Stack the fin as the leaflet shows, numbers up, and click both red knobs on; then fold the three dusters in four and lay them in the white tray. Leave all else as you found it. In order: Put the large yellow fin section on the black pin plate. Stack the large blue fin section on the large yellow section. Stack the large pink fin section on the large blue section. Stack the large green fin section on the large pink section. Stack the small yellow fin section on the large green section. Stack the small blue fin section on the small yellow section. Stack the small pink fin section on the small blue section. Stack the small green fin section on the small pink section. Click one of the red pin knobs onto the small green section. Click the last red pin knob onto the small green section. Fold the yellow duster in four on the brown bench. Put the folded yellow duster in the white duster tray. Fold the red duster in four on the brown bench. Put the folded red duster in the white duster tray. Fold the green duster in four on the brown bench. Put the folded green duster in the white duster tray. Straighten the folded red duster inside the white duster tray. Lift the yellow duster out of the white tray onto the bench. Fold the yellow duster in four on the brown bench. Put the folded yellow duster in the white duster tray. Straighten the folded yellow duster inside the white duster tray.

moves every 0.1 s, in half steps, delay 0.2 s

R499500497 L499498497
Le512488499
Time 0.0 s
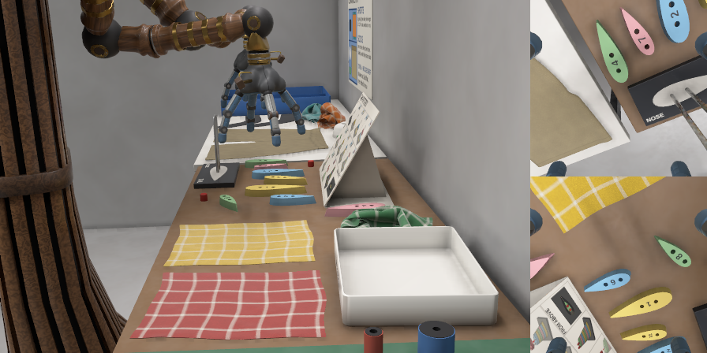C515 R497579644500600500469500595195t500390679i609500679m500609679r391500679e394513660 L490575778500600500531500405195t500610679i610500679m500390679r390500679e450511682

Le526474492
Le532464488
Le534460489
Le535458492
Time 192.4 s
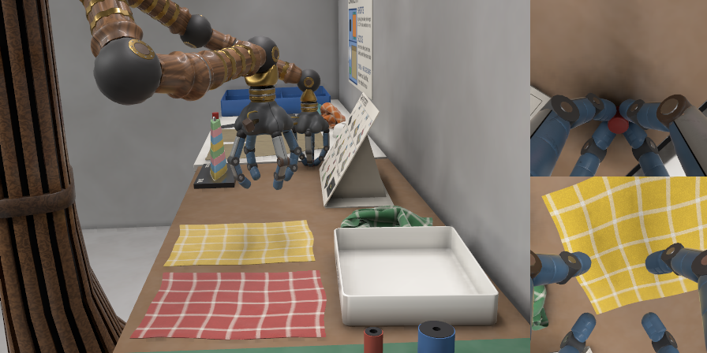C515 R498595590500600500453500588085t500448679i551500679m500552679r448500679e442524502 L537630771500600501401500517014t500515679i516498678m498482679r482501678e443513766

L495458497e494478522
L490448498e487478527
L479442493498506499500e477478536
L467438489497510501500
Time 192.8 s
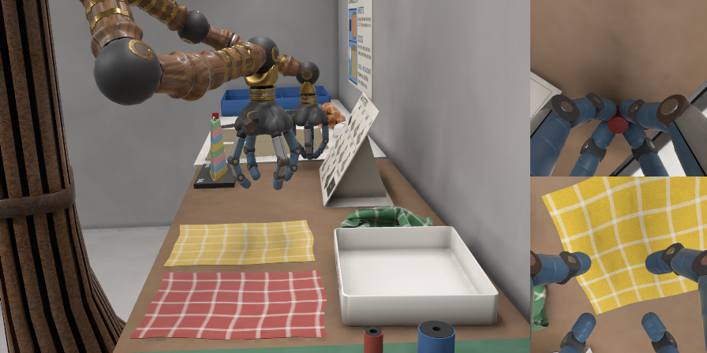C515 R498595590500600500453500588085t500448679i551500679m500552679r448500679e442524502 L537622771500600501401500517014t500515679i516499678m499482679r482500678e441510772

L456436486499512502500t499477485i470504479m505535476r533496477
L450438484499514502500
L450438484497514501500
L451440482497514501500e464474536
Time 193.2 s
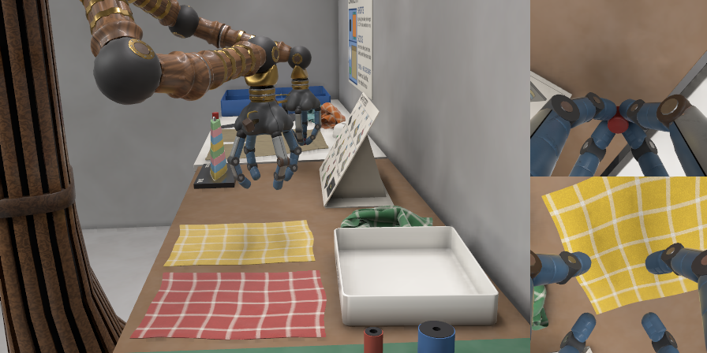C515 R498595590500600500453500588085t500448679i551500679m500552679r448500679e442524502 L529608768501600501403501525014t500515679i516499678m499482679r483500678e432505782

L449440481499516502500e469470534
L449440481499516502500e468472531
L447444482498516504500e465476528
L443448480497516503500e464478525
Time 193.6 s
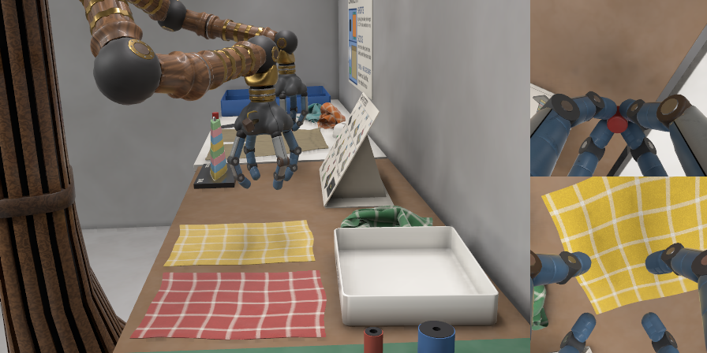C515 R498595590500600500453500588085t500448679i551500679m500552679r448500679e442524502 L518595764501600501407501536014t500515679i517500678m501482679r483499678e421500792

L438452478497516501500t499477485i468502478m501535476r532498477e460480524
L433458478499516502500e459480523
L433460478499518502500e462480520
L433460478499518502500e460480519
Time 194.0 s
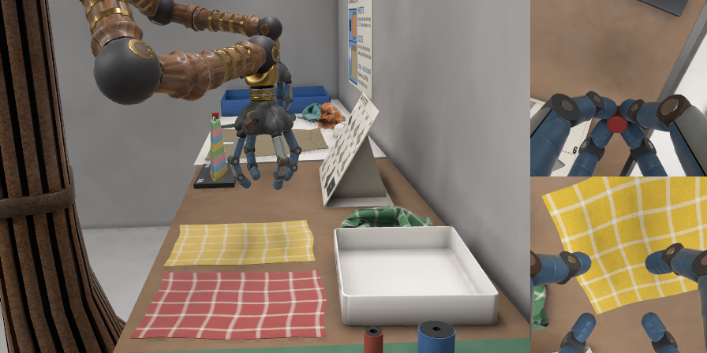C515 R498595590500600500453500588085t500448679i551500679m500552679r448500679e443524502 L505584760501600500412501547014t500515679i517500678m501482679r483499678e411494799

L431460477498518504500e460478519
L433462478498518504500e461478517
L433468478499516502500e460482515
L429476478499514502500e457486513
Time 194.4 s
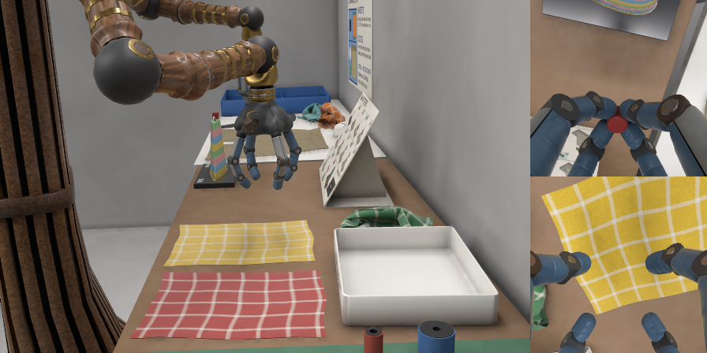C515 R498595590500600500453500588085t500448679i551500679m500552679r448500679e443524502 L490575755501600500419500559014t500515679i517500678m501482679r483499678e400489804

L425486481499512502500e453490511
L422496482499510502500i468501478m501535476r532499477e449494510
L422502482499510502500
L428502484499510502500
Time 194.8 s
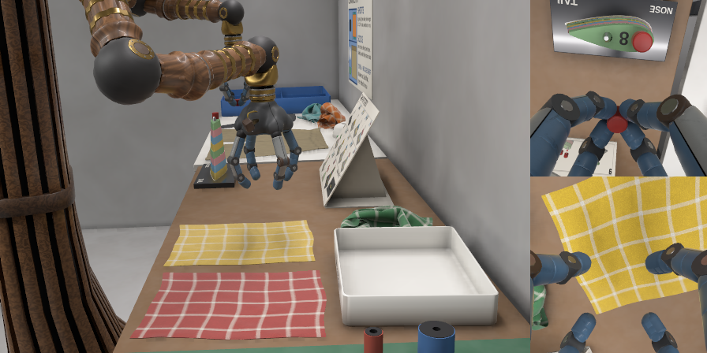C515 R498595590500600500453500588085t500448679i551500679m500552679r448500679e443524502 L474571751501600500425500567014t500515679i517500678m501482679r483499678e389486807

L438506487499508502500
L452510489499506502500
L468514492
L483518494
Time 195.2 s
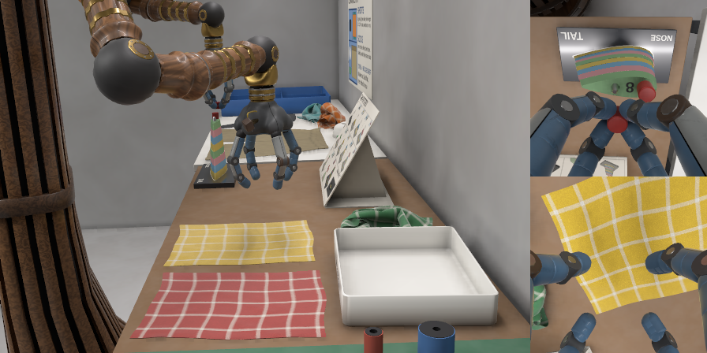C515 R498595590500600500453500588085t500448679i551500679m500552679r448500679e443524502 L459572747501600500430500572014t500515679i517500678m501482679r483499678e377486808

L492516498
L496510498
L498504499
L498500499
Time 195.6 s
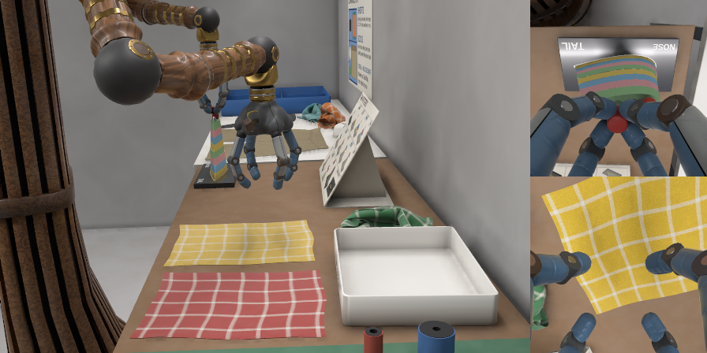C515 R498595590500600500453500588085t500448679i551500679m500552679r448500679e443524502 L456576747500600500431500572014t500515679i517500678m501482679r483499678e374487808

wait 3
L498500499
L499502497
L501502498
L500502500
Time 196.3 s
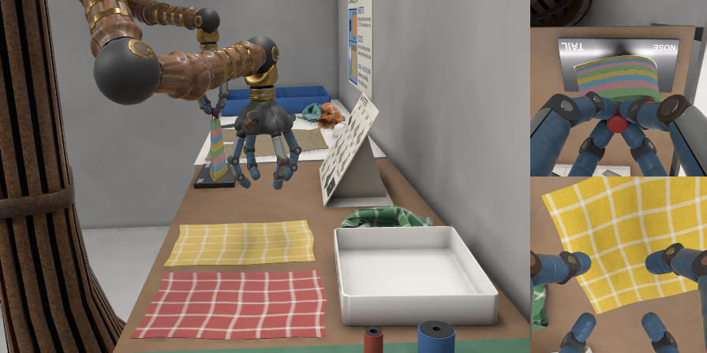C515 R498595590500600500453500588085t500448679i551500679m500552679r448500679e443524502 L456576747500600500431500572014t500515679i517500678m501482679r483499678e374488808

L498504499
L498504499
L498504499
L498504499i468500477m500535475r532500477
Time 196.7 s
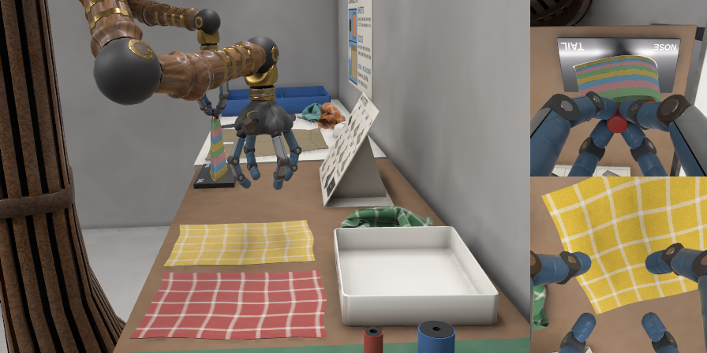C515 R498595590500600500453500588085t500448679i551500679m500552679r448500679e443524502 L457577747500600500431500572014t500515679i517500678m501482679r483499678e374488807

L498504499
L497504501
L497504501
L498504499
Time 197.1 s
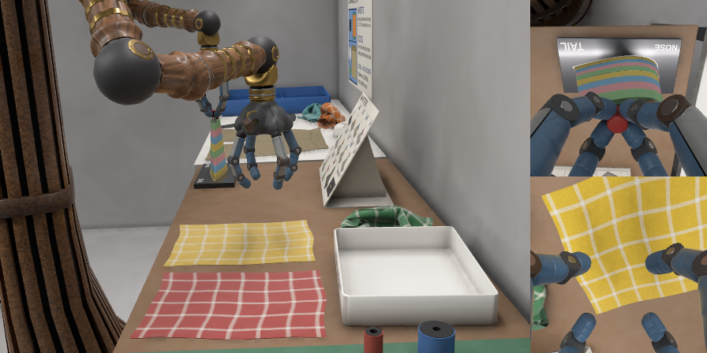C515 R498595590500600500453500588085t500448679i551500679m500552679r448500679e443524502 L457578746500600500431500572014t500515679i517499678m500482679r483500678e374489807

L498504499
L498504499
L498504499
L498504499
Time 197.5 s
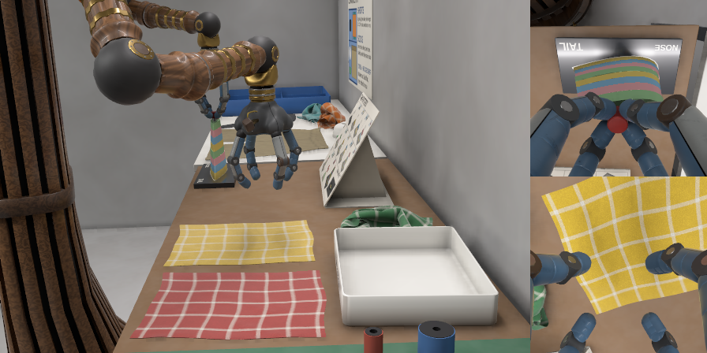C515 R498595590500600500453500588085t500448679i551500679m500552679r448500679e443524502 L457579747500600500431500572014t500515679i517499678m500482679r483500678e374490807

hold
L496502498
L496504498
L498506499t500477486i468502478m502535476r532498477
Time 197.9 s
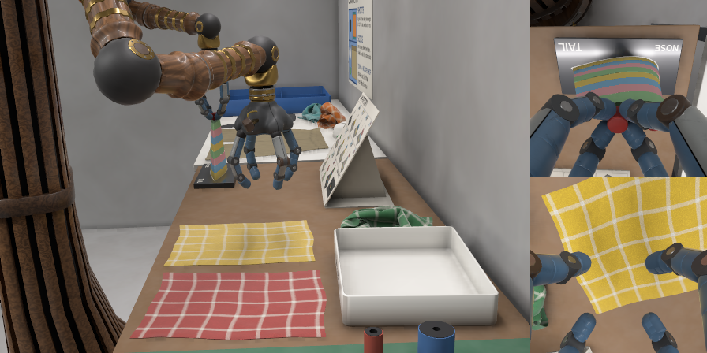C515 R498595590500600500453500588085t500448679i551500679m500552679r448500679e443524502 L457581747500600500431500572014t500515679i517499678m500482679r483500678e374490807

L498504499
L498504499
L498506499
L498498499
